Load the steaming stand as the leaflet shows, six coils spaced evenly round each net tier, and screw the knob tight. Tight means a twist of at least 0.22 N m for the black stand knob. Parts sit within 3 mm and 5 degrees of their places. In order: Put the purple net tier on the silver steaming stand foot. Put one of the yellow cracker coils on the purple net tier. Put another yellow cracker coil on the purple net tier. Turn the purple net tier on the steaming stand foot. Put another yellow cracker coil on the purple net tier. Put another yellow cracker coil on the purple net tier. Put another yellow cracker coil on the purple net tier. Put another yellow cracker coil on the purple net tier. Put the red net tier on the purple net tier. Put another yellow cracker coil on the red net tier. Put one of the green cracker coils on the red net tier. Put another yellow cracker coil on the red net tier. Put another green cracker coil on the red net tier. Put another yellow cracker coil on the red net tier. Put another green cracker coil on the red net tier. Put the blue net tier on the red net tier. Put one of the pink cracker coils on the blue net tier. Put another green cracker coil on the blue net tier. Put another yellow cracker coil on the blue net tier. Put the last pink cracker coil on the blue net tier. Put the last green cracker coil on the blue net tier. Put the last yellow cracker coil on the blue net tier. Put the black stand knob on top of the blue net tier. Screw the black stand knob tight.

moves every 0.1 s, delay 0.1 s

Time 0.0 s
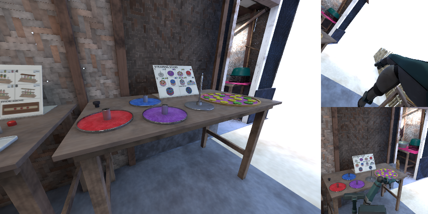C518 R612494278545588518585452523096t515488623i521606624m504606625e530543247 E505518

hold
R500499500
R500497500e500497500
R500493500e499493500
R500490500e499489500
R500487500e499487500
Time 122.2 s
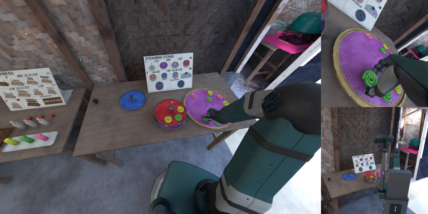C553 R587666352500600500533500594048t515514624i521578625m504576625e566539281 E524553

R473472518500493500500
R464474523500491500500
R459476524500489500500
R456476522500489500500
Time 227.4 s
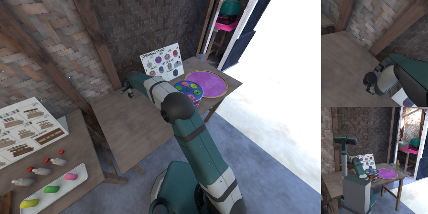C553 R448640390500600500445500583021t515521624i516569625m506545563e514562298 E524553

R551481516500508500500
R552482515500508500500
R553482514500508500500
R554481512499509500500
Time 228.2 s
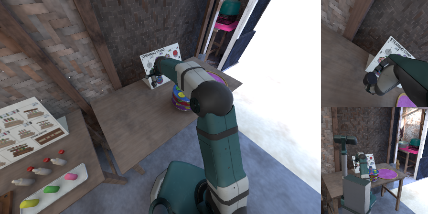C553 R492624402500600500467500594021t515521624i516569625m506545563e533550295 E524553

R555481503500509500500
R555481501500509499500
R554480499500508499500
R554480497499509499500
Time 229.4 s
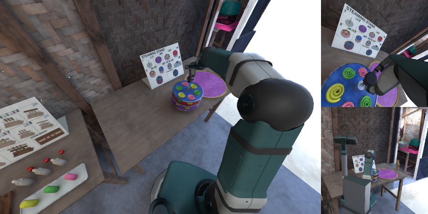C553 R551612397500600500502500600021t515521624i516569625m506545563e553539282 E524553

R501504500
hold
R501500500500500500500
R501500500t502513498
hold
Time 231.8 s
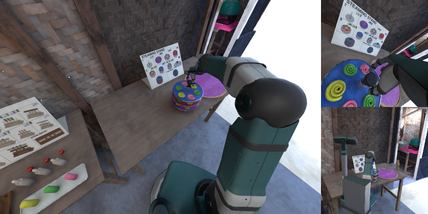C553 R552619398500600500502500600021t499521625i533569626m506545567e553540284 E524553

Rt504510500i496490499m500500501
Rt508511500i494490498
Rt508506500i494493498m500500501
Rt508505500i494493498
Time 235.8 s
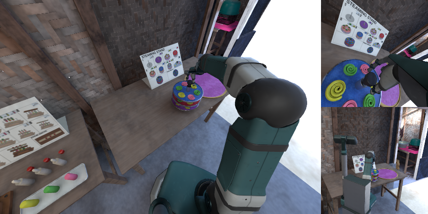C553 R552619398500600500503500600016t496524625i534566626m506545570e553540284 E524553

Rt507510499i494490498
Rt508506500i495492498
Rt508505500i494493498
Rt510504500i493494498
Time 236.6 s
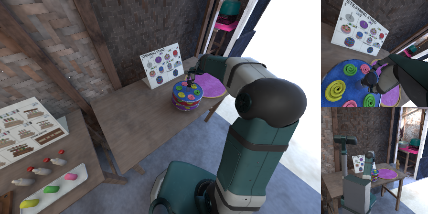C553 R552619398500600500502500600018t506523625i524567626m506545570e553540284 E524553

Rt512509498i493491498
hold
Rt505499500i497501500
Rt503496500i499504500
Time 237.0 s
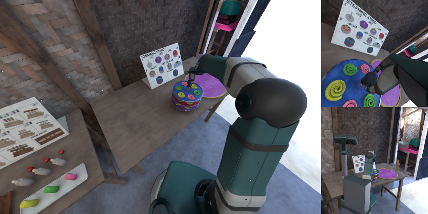C553 R552619398500600500502500600021t515520625i515569626m506545570e553540284 E524553

Rt501496500i500504500
Rt494498500i506502500
Rt485502500i514498500
Rt481506500i518494500
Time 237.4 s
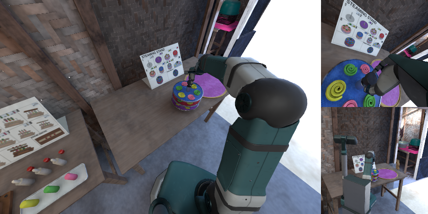C553 R552619398500600500502500600027t513517625i518573626m506545570e553540284 E524553

R501500500t485509499i514492499
Rt494509500i506492499
Rt503510500i498491499
Rt507511499i494490498
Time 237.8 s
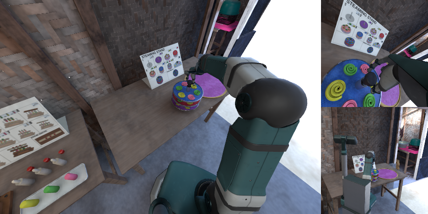C553 R552619398500600500503500600014t496526625i534564625m506545570e553540284 E524553

Rt508507500
Rt508505500i494493498
Rt509504500i493493498
Rt510504499i492494498
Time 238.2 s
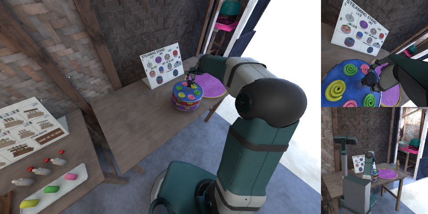C553 R552619398500600500503500600012t500527625i532564626m506545570e553540284 E524553

Rt512504499i492494498
Rt513505498i491494497
Rt513507498i491493497
Rt512508498i492492497
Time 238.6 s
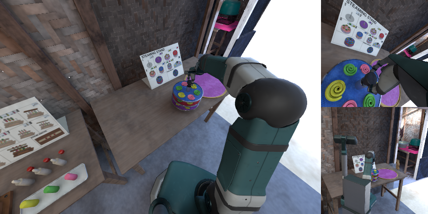C553 R552619398500600500503500600019t508522625i523568626m506545570e553540284 E524553

Rt510510498i495491498
R500499500t505500500i496500500
Rt503497500i498503500
Rt502496500i499504500
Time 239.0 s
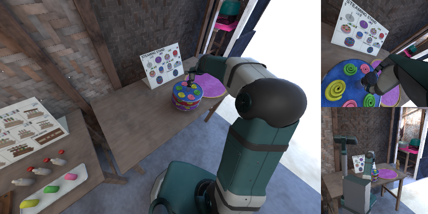C553 R552619398500600500502500600023t516519625i515570625m506545570e553540284 E524553

R500500500t497497500i503503500
Rt488500500i511500500
Rt482505500i517495500
R501500500t482508500i517492500
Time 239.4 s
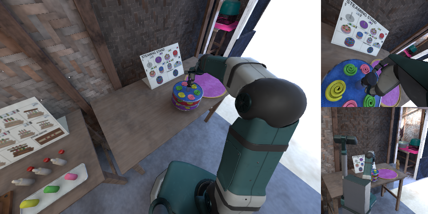C553 R552619398500600500502500600027t509517625i522573626m506545570e553540284 E524553

Rt490509500i509492500
Rt500510500i501491499
Rt507511499i495490498
Rt508510499i494490498
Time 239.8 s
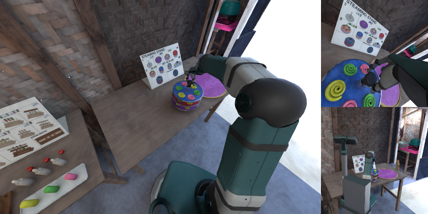C553 R553619398500600500503500600011t497527625i534563625m506545570e553540284 E524553

Rt508505500i494493498
Rt509504500i494493498
Rt510504500i493494498
Rt511504499i491494497
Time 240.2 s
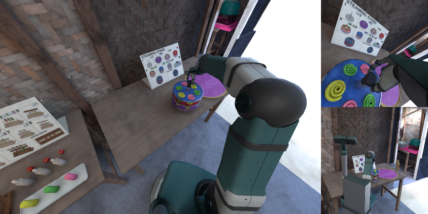C553 R552619398500600500503500600013t500526625i531564626m506545570e553540284 E524553

Rt513505499i491494498
R500500499t513506499i490494498
Rt513508499i492492498
Rt511509498i493491498
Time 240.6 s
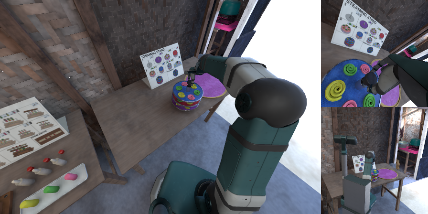C553 R552619398500600500502500600020t509521625i520569626m506545570e553540284 E524553

Rt509510498i497491498
Rt505498499i498502499
Rt503496500i499505500
Rt500496500i501504500
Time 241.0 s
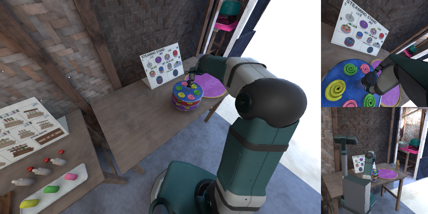C553 R552619398500600500502500600023t517519625i515571625m506545570e553540284 E524553

Rt492498500i508502500
Rt484503500i515497500
Rt481507500i518493500
Rt486509500i512492500
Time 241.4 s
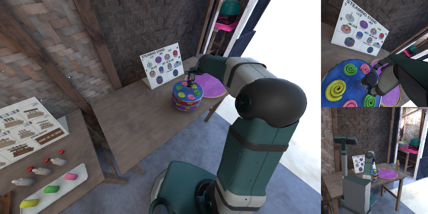C553 R552619398500600500503500600025t506518625i526572626m506545570e553540284 E524553

Rt496509500i504491499
Rt504511499i497490498
Rt507511499i494490498
Rt508506500
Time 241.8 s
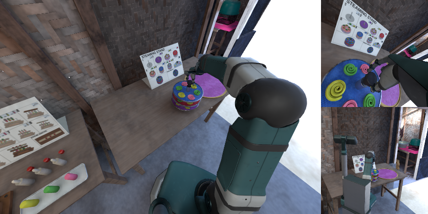C553 R552619398500600500503500600010t498528625i534563625m506545570e553540284 E524553

Rt508505500i494493498
Rt509504500i493494498
Rt511504500i492494498
Rt512505499i491494498
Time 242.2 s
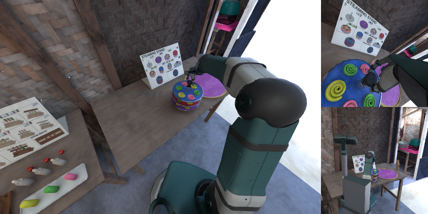C553 R552619398500600500502500600014t501526625i530565626m506545570e553540284 E524553

Rt513506498i490494497
Rt513507498i491493497
Rt512509498i493492498
Rt510510498i496491498
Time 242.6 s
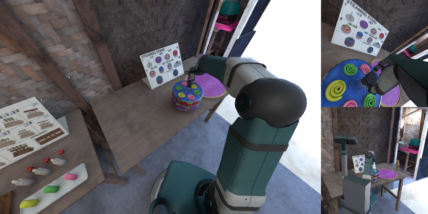C553 R552619398500600500502500600021t511521625i519569625m506545570e553540284 E524553

Rt505500500i497501500
Rt503496500i498504500
Rt501496500i499504500
Rt495497500i504503500
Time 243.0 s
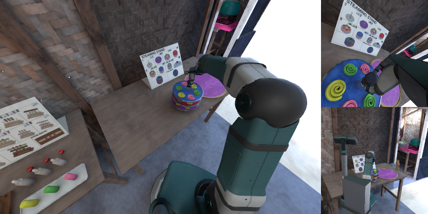C553 R552619398500600500502500600025t517518625i514572626m506545570e553540284 E524553

Rt487501500i513499500
Rt481506500i518494500
Rt483508500i516492500
Rt492509499i507492499
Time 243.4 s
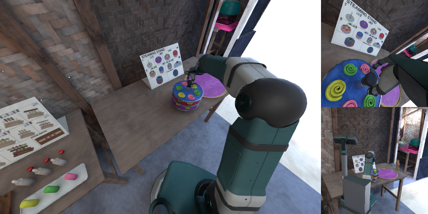C553 R552619398500600500503500600023t501519625i530570626m506545570e553540284 E524553

Rt501510500i499491499
Rt507511500i494489498
Rt508507500
Rt508505500i494493498
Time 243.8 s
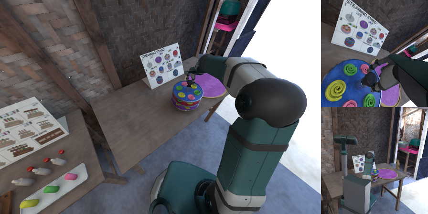C553 R552619398500600500503500600010t498528625i533563625m506545570e553540284 E524553

Rt509504500i494493498
Rt510504500i492494498
Rt511505499i491494498
Rt513505498i491494497
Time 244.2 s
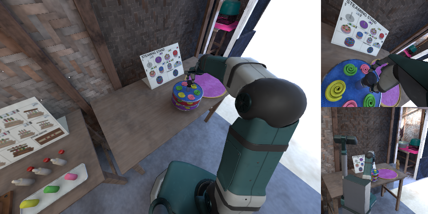C553 R552619398500600500502500600015t502525625i529566626m506545570e553540284 E524553

Rt513506498i491493497
Rt512508498i492492497
Rt511509498i494491498
Rt506500500i496500500
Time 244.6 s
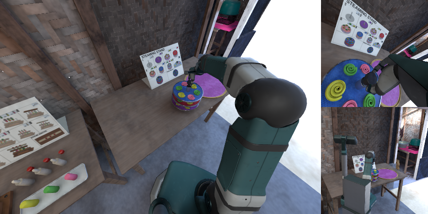C553 R552619398500600500502500600021t513521625i517569625m506545570e553540284 E524553

Rt504498500i498503500
Rt502496500i499504500
R500500500t498497500i502503500
Rt490499500i510501500
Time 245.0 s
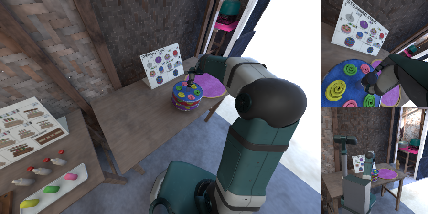C553 R552619398500600500502500600026t518518625i514573625m506545570e553540284 E524553

Rt483504500i517496500
Rt481508500i517492500
R501500500t488509500i510492500
Rt498510500i502491499
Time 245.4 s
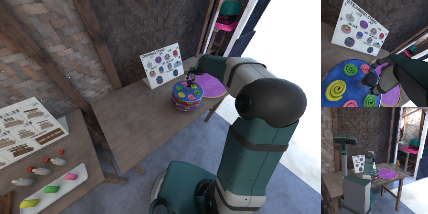C553 R552619398500600500502500600020t498521625i533568626m506545570e553540284 E524553

Rt506511499i496490498
Rt508510499i494490498
Rt508505500i494492498
Rt508504500i494493498
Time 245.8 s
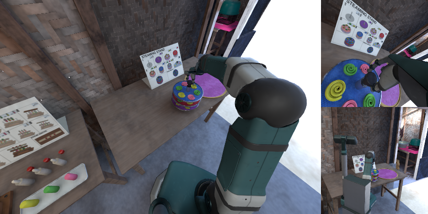C553 R553619398500600500503500600010t499529624i533563626m506545570e553540284 E524553

Rt510504500i493494498
Rt511504499i492494497
Rt513505499i491494498
Rt513506499i490493498
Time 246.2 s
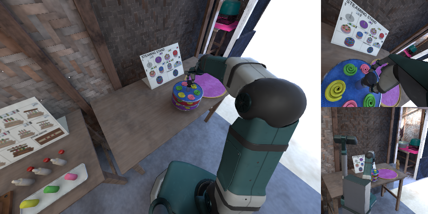C553 R552619398500600500503500600016t503524625i528566626m506545570e553540284 E524553

R500499499t513507499i491492498
Rt512509498i493491497
Ri496491498
Rt505499500i498501500
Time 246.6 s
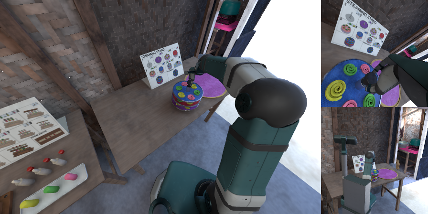C553 R552619398500600500502500600021t514521625i516569626m506545570e553540284 E524553

Rt503496500i499504500
Rt501496500i500504500
R500500500t493497500i506502500
Rt485501500i514498500
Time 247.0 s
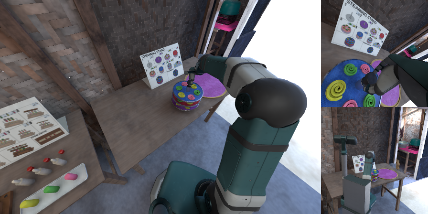C553 R552619398500600500502500600027t517517625i515573626m506545570e553540284 E524553

R501500500t481506500i518494500
Rt485509499i514492499
Rt494510499i506492499
Rt503511500i498490499
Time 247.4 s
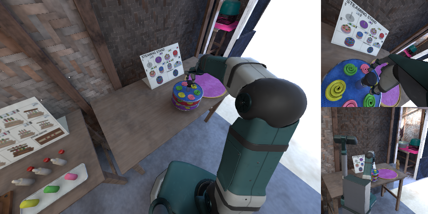C553 R552619398500600500503500600018t497523625i534567625m506545570e553540284 E524553

Rt507511500i494489498
Rt508506500i494492498
Rt508505500i494493498
Rt509504500i493493498
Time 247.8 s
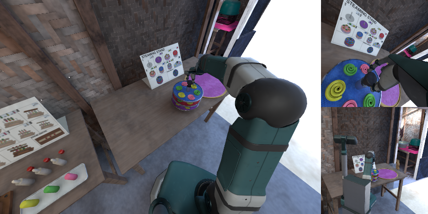C553 R552619398500600500503500600011t499528625i533563626m506545570e553540284 E524553

Rt510504500i492494498
Rt512504499i491494497
Rt513505498i491494497
Rt513506498i491493497
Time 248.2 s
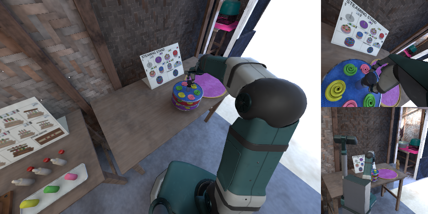C553 R552619398500600500503500600017t505524625i526568626m506545570e553540284 E524553

R500500500t512508498i492491498
Rt510509498
Rt505500500i496500500
Rt503497500i498503500
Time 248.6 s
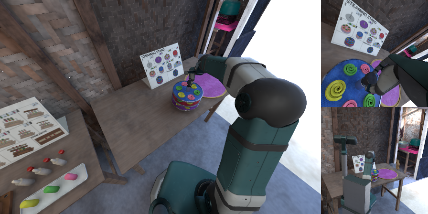C553 R552619398500600500502500600021t515520625i515569626m506545570e553540284 E524553

Rt502496500i499504500
Rt497497500i503503500
Rt488500500i511500500
Rt482505500i517496500
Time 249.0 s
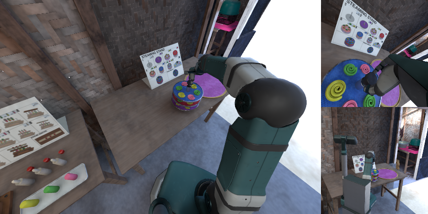C553 R552619398500600500502500600027t515516625i516573626m506545570e553540284 E524553

Rt482508500i517493500
Rt490509500i509492500
Rt500510500i501491499
Rt507511500i495489498
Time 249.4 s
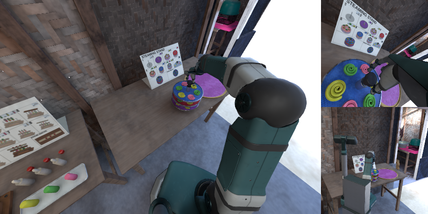C553 R552619398500600500503500600016t496524625i534565626m506545570e553540284 E524553

Rt507510500i494490498
R501500499t508505500i494493498
Rt509505500
Rt510504499i493494497
Rt511504499i491494498
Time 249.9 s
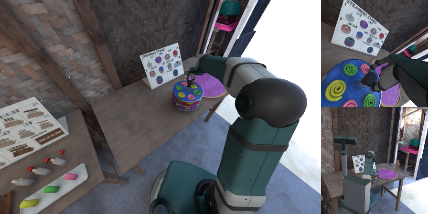C553 R553619398500600500503500600012t500527625i532564626m506545570e553540284 E524553

Rt512504499i490494498
Rt513506499i491493498
Rt513507498i492492497
Rt511509498i494491498
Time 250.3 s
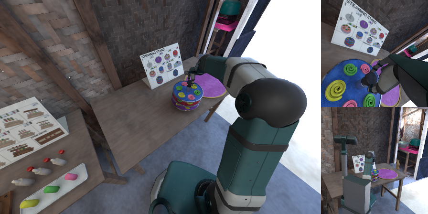C553 R552619398500600500503500600019t508522625i522569626m506545570e553540284 E524553

R499500500t509510498
Rt504498500i498502500
Rt503495500i499504500
Rt500496500i501504500
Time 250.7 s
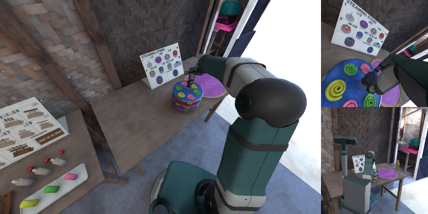C553 R552619398500600500502500600022t516520625i515570626m506545570e553540284 E524553

Rt492498500i508502500
Rt483503500i515497500
Rt481507500i518493500
Rt486509499i512492499
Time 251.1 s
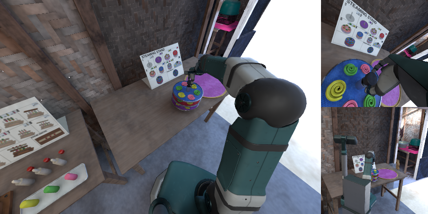C553 R552619398500600500502500600027t509517625i523573626m506545570e553540284 E524553

R501500500t496510499i504491499
Rt504511500i497490499
Rt507510500i494490498
Rt508506500
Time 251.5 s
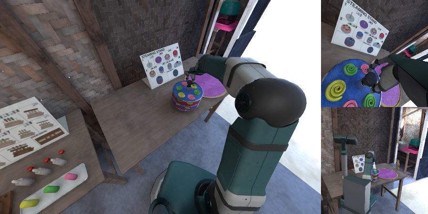C553 R552619398500600500503500600011t498528625i534563625m506545570e553540284 E524553

Rt508505500i494493498
Rt510504500i493494498
Rt511504500i492495498
R501500499t513505499i491495497
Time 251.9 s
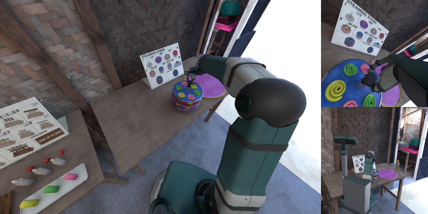C553 R552619398500600500503500600013t500526625i531564626m506545570e553540284 E524553

Rt513506498i490494497
R500500500t513507498i491492497
Rt511508498i492491498
Rt509510498
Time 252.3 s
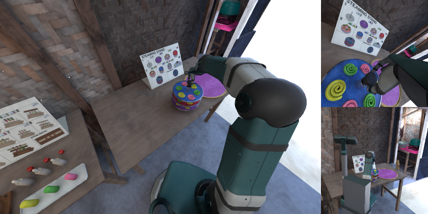C553 R552619398500600500502500600020t510521625i520569625m506545570e553540284 E524553

Rt505500500i497501500
Rt503497500i499504500
Rt501496500i499504500
Rt496497500i505503500
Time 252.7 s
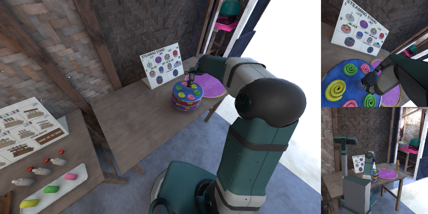C553 R552619398500600500502500600024t517519625i515571625m506545570e553540285 E524553

Rt487501500i513499500
Rt481506500i518494500
Rt483508500i515492500
R501500499t492509500i507492500
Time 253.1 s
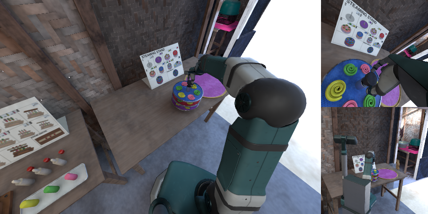C553 R552619398500600500502500600025t505518625i527571626m506545570e553540285 E524553

Rt501510500i499491499
Rt507511499i495489498
Rt508507500i494491498
Rt508505500i494492498
